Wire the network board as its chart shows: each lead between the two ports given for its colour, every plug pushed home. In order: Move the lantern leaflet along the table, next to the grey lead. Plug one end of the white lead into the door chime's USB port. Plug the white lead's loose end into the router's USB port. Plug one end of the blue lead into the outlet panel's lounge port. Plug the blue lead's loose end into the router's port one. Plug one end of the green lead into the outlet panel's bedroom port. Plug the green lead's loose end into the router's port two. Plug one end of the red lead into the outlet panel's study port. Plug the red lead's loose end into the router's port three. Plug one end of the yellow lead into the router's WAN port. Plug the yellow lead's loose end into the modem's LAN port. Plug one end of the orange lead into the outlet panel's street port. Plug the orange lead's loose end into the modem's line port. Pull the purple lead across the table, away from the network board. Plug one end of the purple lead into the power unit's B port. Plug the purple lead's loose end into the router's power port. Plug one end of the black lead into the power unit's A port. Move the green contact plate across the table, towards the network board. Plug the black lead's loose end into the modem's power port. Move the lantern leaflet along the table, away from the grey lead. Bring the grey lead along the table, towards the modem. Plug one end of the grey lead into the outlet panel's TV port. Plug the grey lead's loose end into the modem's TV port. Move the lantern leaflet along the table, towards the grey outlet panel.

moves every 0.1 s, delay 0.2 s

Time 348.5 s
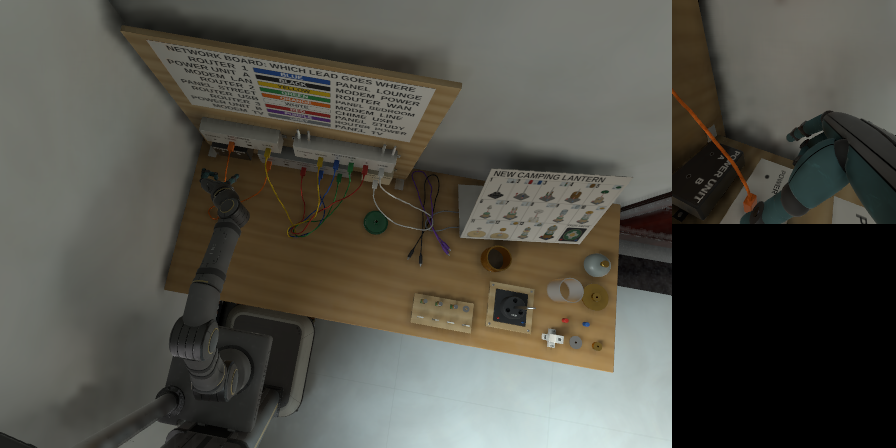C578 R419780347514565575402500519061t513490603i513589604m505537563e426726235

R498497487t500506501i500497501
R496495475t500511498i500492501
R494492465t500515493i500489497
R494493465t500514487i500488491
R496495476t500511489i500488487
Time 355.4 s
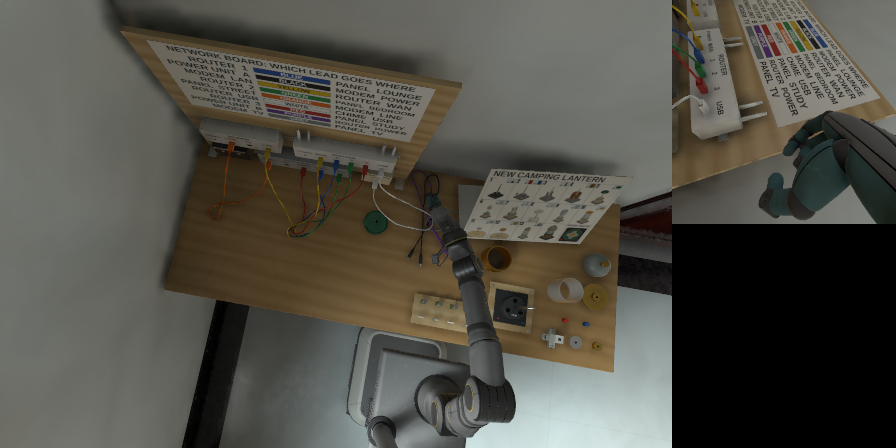C578 R574768324506561579446436554013t514521590i515558591m505536562e584722203

R513510503496517518500
R513512501495516518500
R512515500494516518500
R513517498494516518500
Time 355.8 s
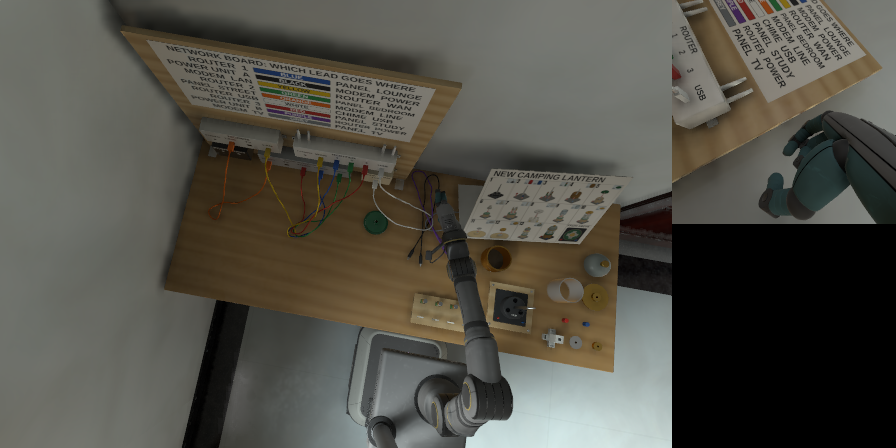C578 R578770326508565575472429564013t514521590i515558591m505536562e583722204

R511520496493516518500
R510522495492516518500
R509523494492516518500
R507524492491515518500
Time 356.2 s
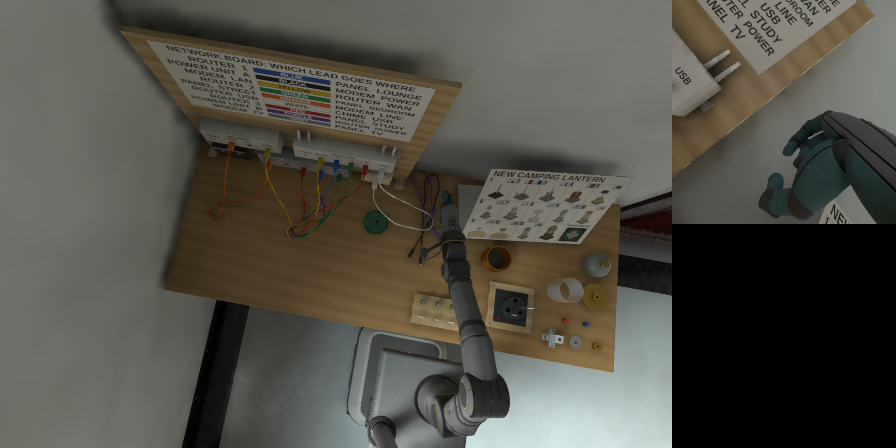C578 R582777325506572569499431572013t514521590i515558591m505536562e582723205

R506526491491515518500
R504526489491514518500
R502528488490514518500
R501528487490514519500
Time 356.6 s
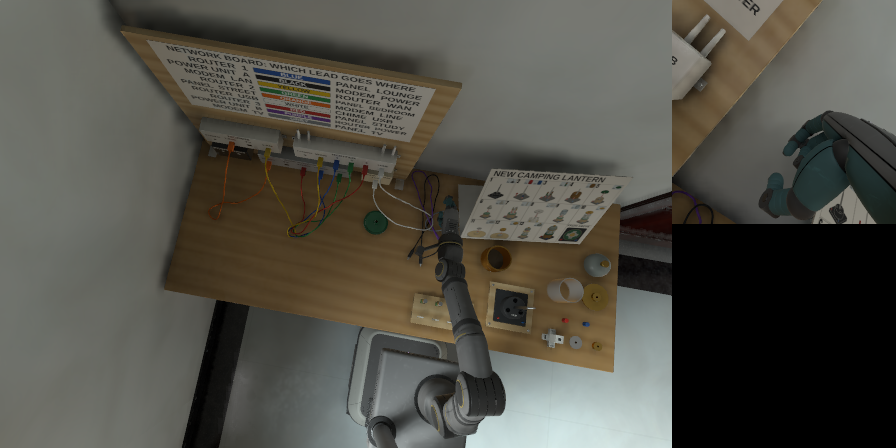C578 R584785322502579561526441576013t514521590i515558591m505536562e580723206

R498529486490514519500
R496528485490514519500
R494528485490513519500
R493528484490513519500
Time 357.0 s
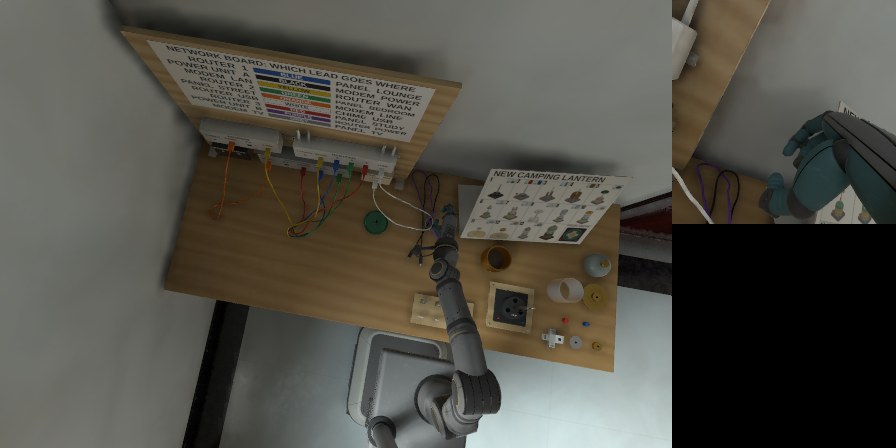C578 R583795317493585552549458576013t514521590i515558591m505536562e578723206

R491528485490512519500
R490527487490513519500
R490525498490513518500
R493522513491513517500
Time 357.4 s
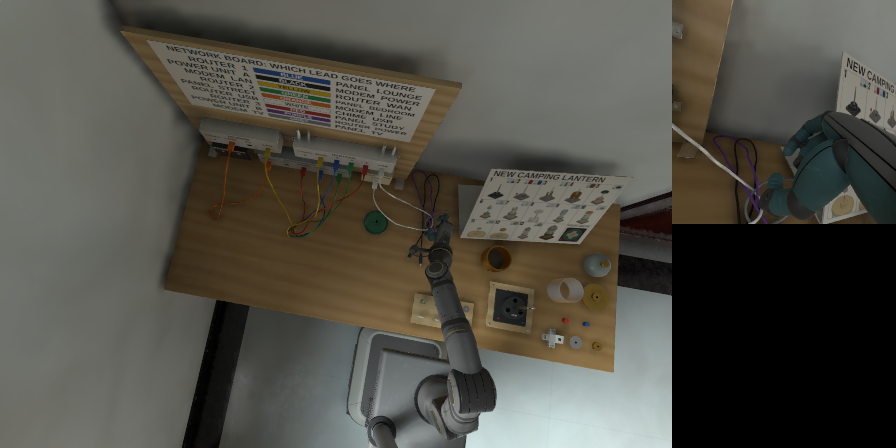C578 R581803312482587545565476572013t514521590i515558591m505536562e576724207

R499516536494510512500
R506510554
R512508566499503502500
R514509570
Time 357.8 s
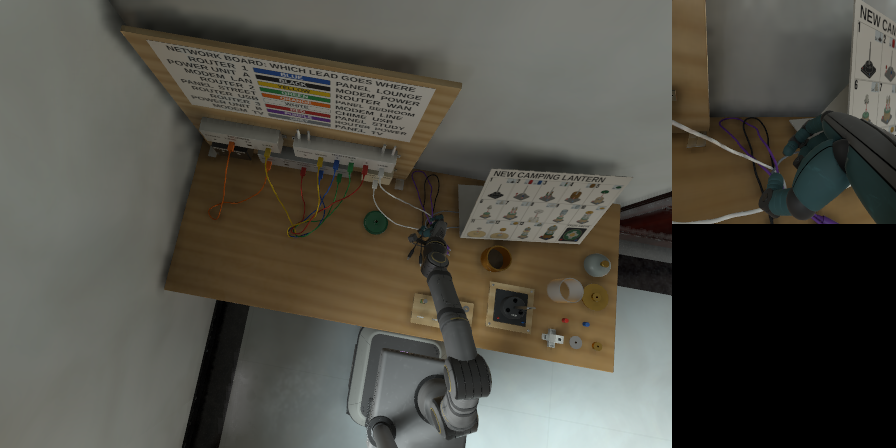C578 R578811317471587540578497562013t514521590i515558591m505536562e575728213

R513512567500499501500
R512513559500497502500
R510510540
R507504521501499502500
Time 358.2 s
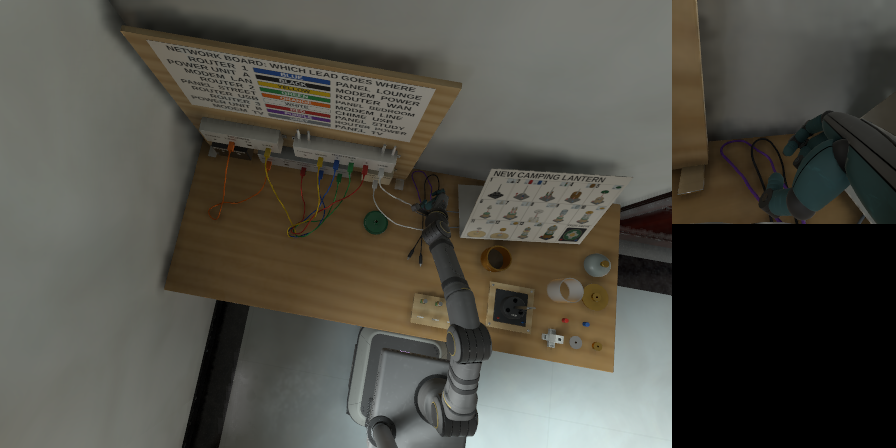C578 R581815339471587538579499562013t514521590i515558591m505536562e582741230

hold
hold
R501499500501500500500
hold
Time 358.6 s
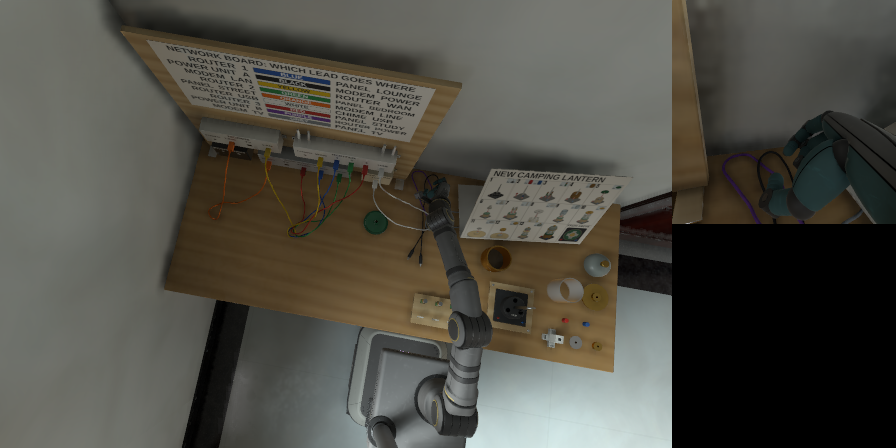C578 R583816347468587538578501563013t514521590i515558591m505536562e586752237

hold
R495512505500503500500
R490524510500506500500
R485535514500509500500
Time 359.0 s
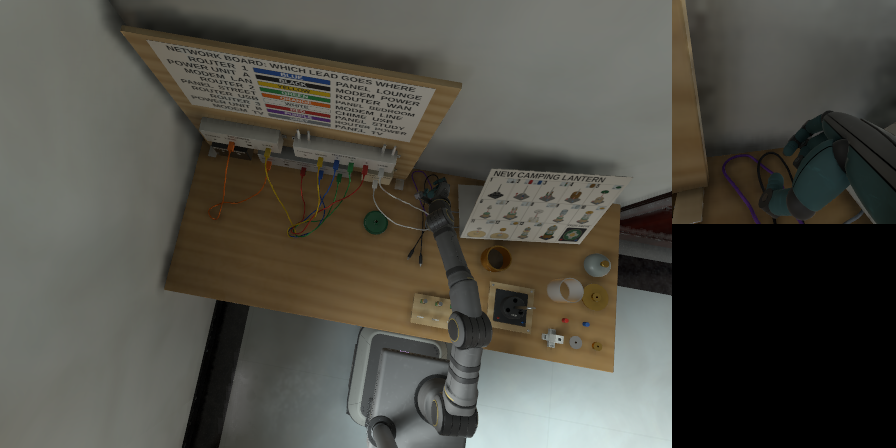C578 R583816347468587539578500563013t514521590i515558591m505536562e586751236

R485537515500509500500
R487535512501508500500
R490532509501506500500
R494525505501504500500
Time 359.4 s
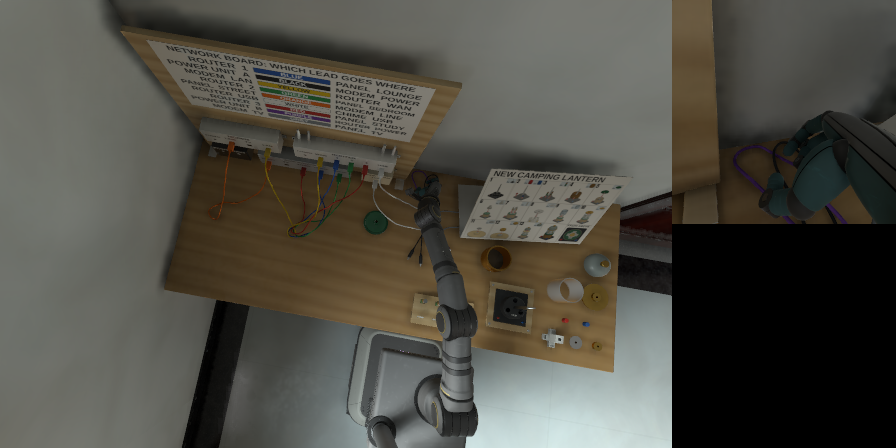C578 R579827352472587541583501556013t514521590i515558591m505536562e581761241

R498518503
R500511501500501500500
hold
hold
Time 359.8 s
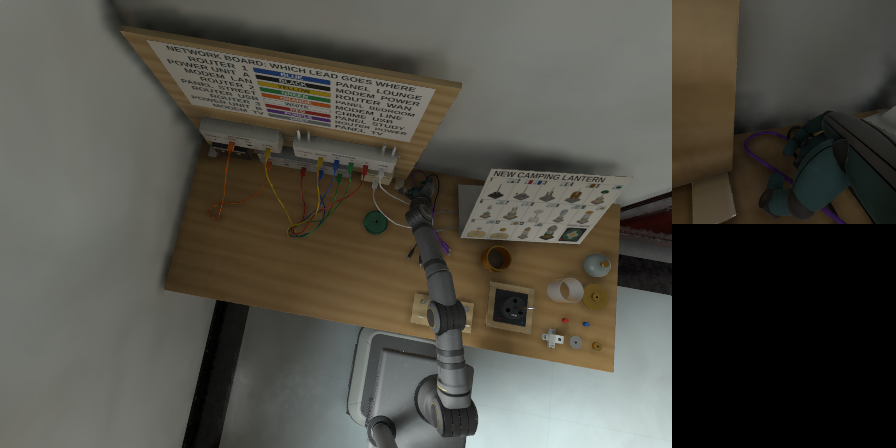C578 R577836354474586543586500552013t514521590i515558591m505536562e578772244

hold
R501504500
R501508501
hold
hold
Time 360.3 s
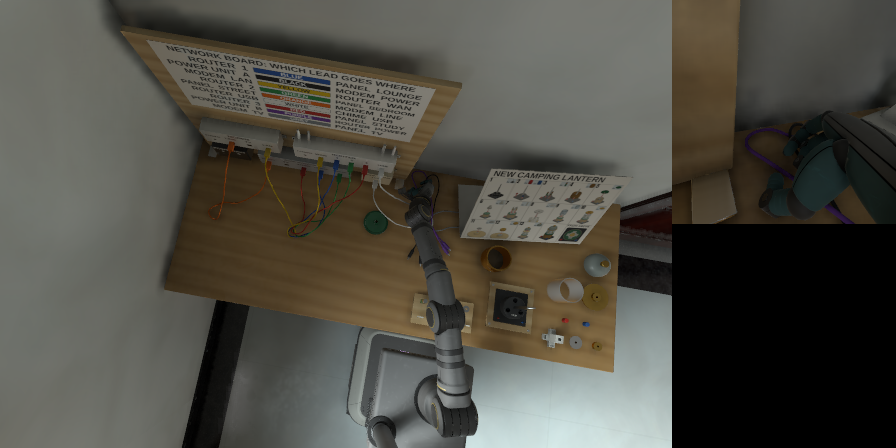C578 R577837354474587543586500552013t514521590i515558591m505536562e578773244

R500500500
hold
hold
Rt500505500i500495500
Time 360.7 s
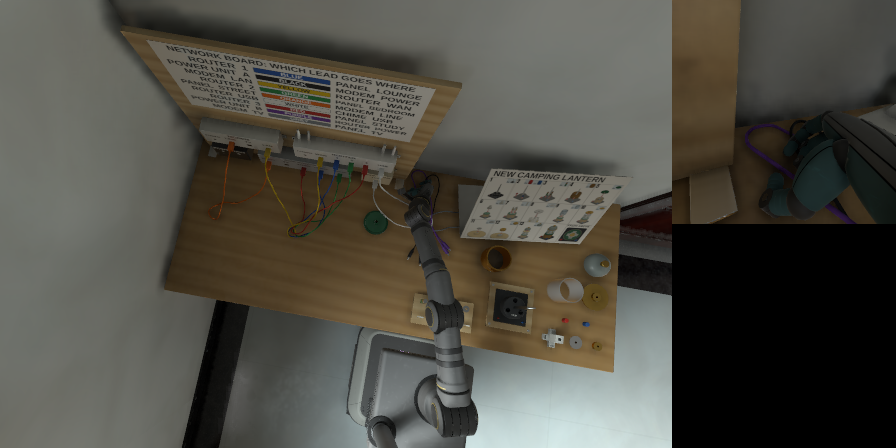C578 R577839354474587543586500552013t514521590i515558591m505536562e578775244

hold
hold
Ri501495500
hold
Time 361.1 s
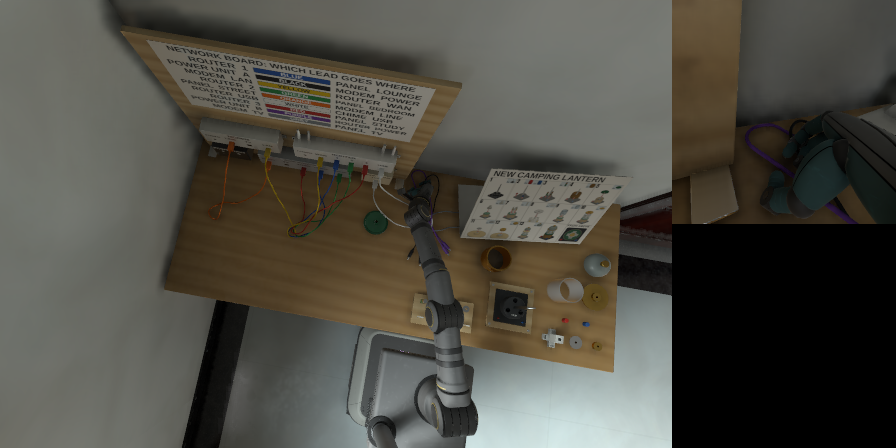C578 R577839354474587543586500552009t514524590i515554591m505536562e578775244

Rt500501500i500495500
Rt500502500i500495500
Rt500503500i500495500
Rt501503500i501495500
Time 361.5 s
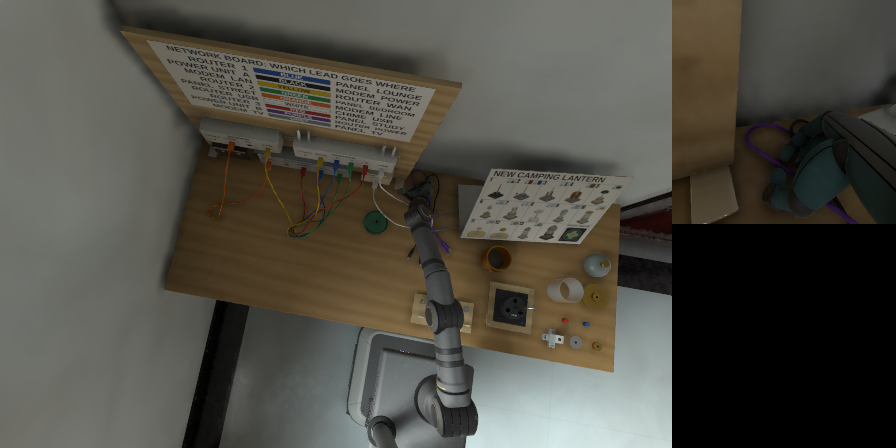C578 R577839354474587543586500552004t514527590i515550591m505536562e578775244

Rt501504500i501495499
Ri501495499
Rt500504500i500495499
Rt500504500
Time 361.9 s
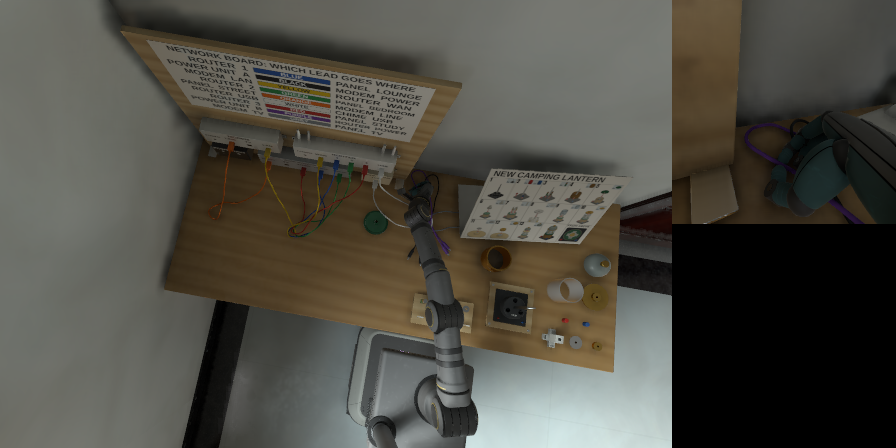C578 R577839354474587543586500552000t514529590i516544592m505536562e578775244

Rt501503498i501496497
Rt501510495i502490493m500500498
Rt502515491i503486489m500500497
Rt502516491i503485489
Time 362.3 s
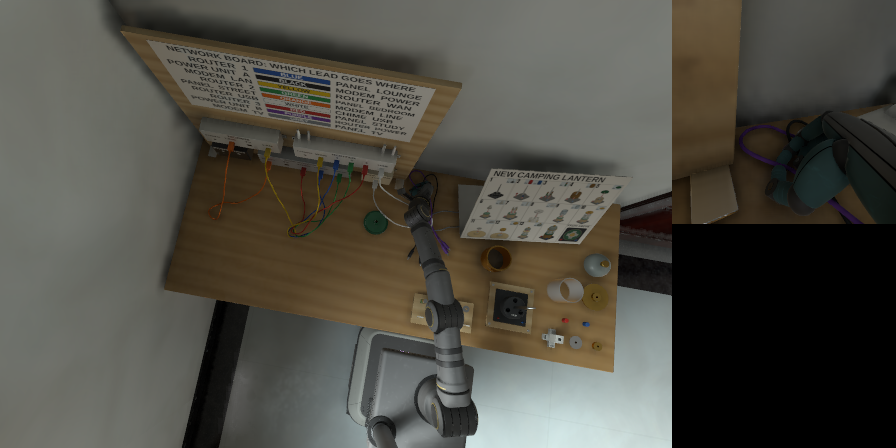C578 R577839354474587543586500552000t514530591i516543593m505536562e578775244

Rm500500497
hold
Ri503486489m500500497
hold
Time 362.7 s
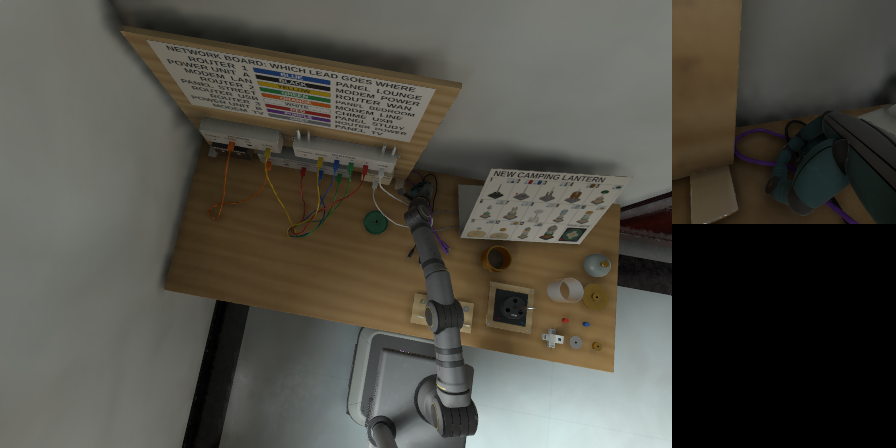C578 R577839354474587543586500552000t515532590i516542591m505537559e578775244

Rm500500497
R502493499502500501500e497490499
R504481499505500503500m500500498
R506463498509500505500m500500498
R509448497511500507500
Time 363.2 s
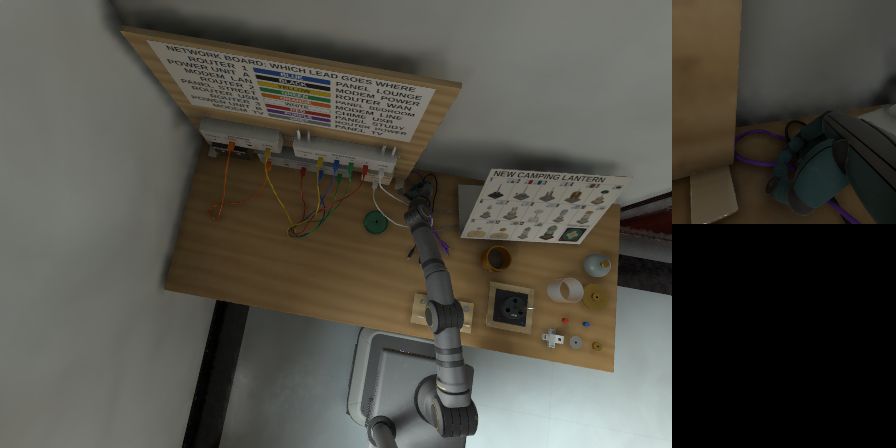C578 R577839354474587543586500552000t515532590i516542591m505537556e578775244

R511437496511500507500m500501498
R512432495
R510431494504500503500
R508430492e511463481
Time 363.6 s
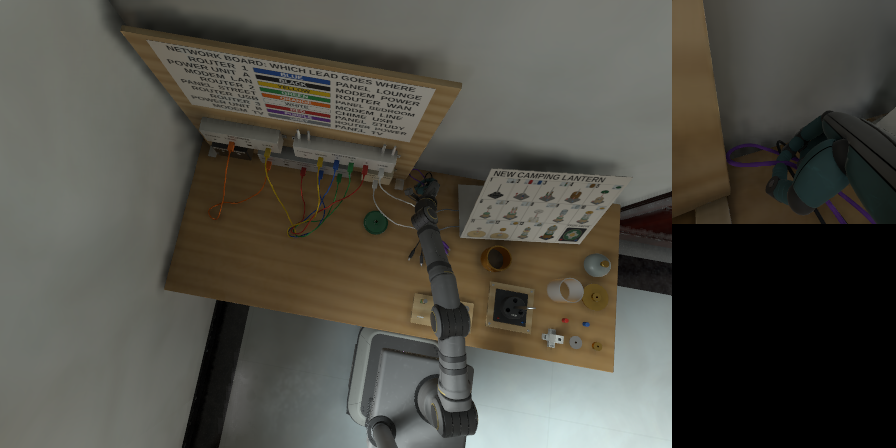C578 R579824354468579552586500552000t515532590i516542591m505537553e578760240

R506431489
R505430486
R504432484501500498500
R503432484503500495500
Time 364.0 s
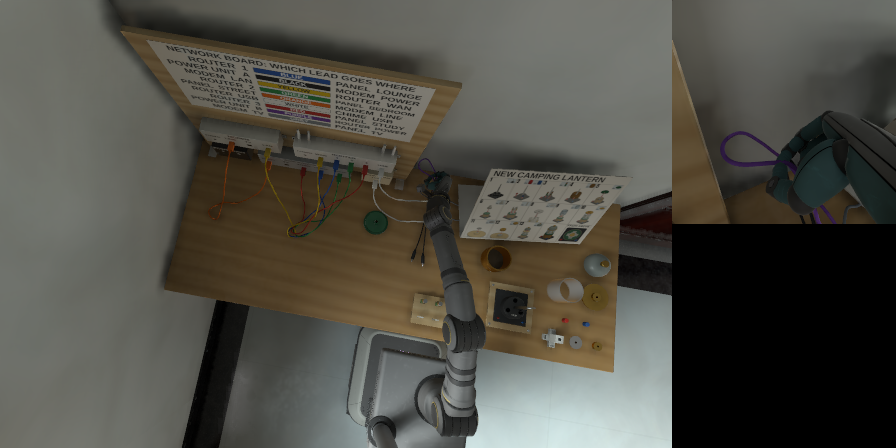C578 R581801351467576555586500552000t515532590i516542591m505538553e582747234

R503438485506500490500
R502447488508500485500
R502456489511500482500
R501461490512500480500
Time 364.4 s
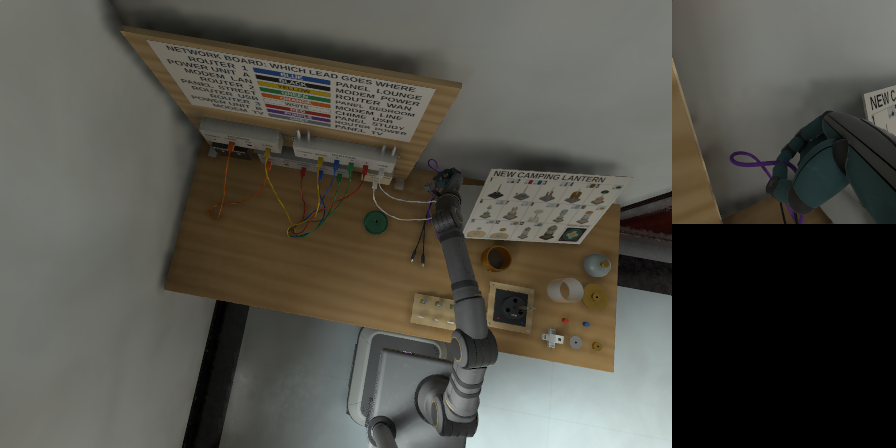C578 R583779346470576557586495552000t515532590i516542591m505538553e583737226

R500458488512500481500
R499451484510500483500
R497443479508500488500
R496438475
